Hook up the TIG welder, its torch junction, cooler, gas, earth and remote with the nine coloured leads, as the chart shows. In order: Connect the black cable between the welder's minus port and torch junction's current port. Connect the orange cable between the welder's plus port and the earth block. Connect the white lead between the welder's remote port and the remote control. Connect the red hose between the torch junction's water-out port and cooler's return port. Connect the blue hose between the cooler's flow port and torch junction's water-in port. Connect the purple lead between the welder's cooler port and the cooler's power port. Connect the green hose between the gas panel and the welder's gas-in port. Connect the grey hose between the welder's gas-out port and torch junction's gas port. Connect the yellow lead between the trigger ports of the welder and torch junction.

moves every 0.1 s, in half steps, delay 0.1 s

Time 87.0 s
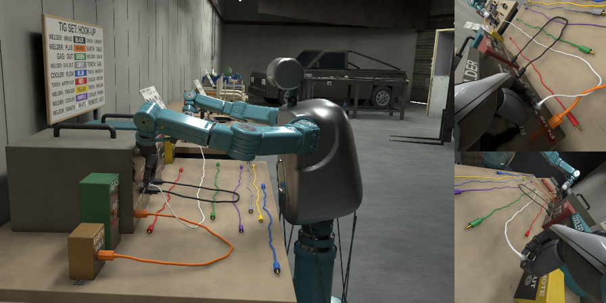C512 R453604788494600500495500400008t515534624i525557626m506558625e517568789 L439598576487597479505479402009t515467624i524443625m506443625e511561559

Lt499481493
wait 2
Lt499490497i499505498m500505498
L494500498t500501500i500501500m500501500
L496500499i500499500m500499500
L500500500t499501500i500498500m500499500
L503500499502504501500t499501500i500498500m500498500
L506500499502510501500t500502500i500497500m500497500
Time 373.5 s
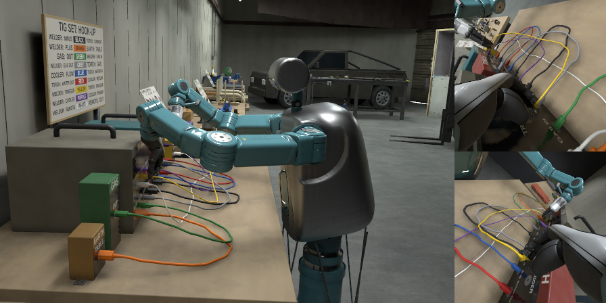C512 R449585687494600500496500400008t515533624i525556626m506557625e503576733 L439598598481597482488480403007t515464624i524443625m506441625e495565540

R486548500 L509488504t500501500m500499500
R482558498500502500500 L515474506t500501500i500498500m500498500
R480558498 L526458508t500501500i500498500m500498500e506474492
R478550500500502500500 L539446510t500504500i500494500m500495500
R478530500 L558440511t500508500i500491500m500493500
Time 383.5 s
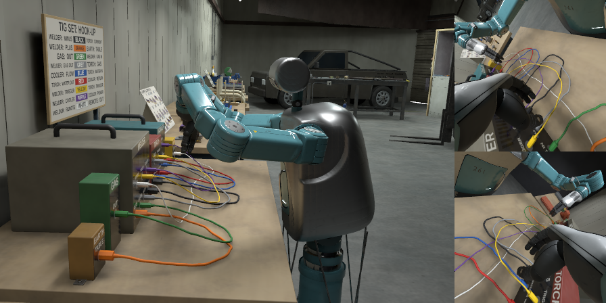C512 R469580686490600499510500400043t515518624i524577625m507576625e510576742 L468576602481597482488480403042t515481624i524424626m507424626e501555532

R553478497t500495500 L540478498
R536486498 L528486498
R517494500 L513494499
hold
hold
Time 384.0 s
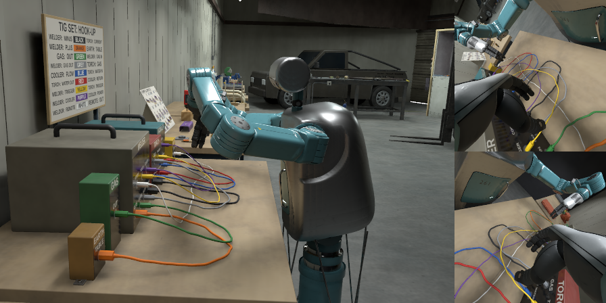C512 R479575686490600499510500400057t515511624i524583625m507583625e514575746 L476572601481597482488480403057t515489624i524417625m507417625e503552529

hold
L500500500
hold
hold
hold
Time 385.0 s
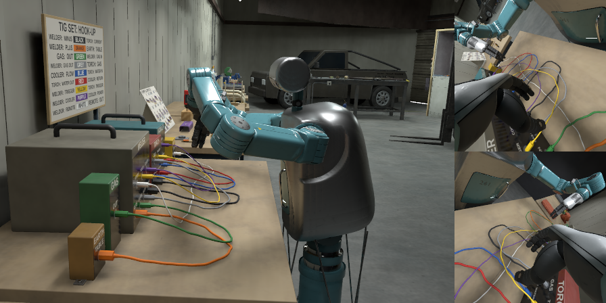C512 R479575686491600499510500401057t515511624i524583625m507583625e514575746 L476572601481597482488480403057t515489624i524417625m507417625e503552529

done
